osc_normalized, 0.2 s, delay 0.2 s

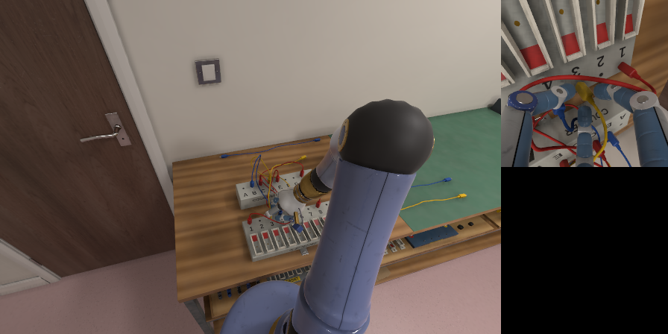R 425 -61 865, 27 41 -87, 59 64 49, 25, tips 0 -21 146, 18 11 146, -17 10 146. Base. Head -15 44. Camera 19 130 1509, 70 -19 -69, -26 -97 0

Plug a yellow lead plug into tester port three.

[0.000, 0.000, 0.000, 0.000, 0.000, 0.000, 0.63, 0.000, 0.000, 0.000, 0.000, 0.000, 0.000, 0.000, 0.000, 0.000, 0.000, 0.000, 0.000, 0.000, 0.000]
